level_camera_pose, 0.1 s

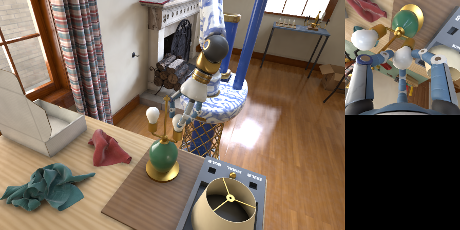R 54 418 567, -34 93 -16, 79 18 -58, 45, tips 0 -31 146, 27 15 146, -26 15 146. Base. Camera 704, 4 58 82, 100 -7 0
R513605392466593484579518442045t500500500i500500500m500500500 B500500500

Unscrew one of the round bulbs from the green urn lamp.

R513604391463593495558518421047t500499500m499501500
